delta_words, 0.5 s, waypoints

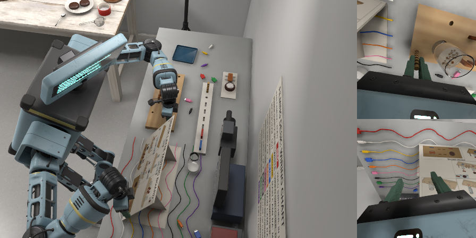R -163 1257 517, 13 99 0, -11 1 99, 72. L -15 1405 1038, 0 100 0, 16 0 99, 12. Base. Camera 1492, 2 80 59, 100 -2 0

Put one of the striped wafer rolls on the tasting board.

R right 0 L down 11 tipaway 0 close 1 B500500500
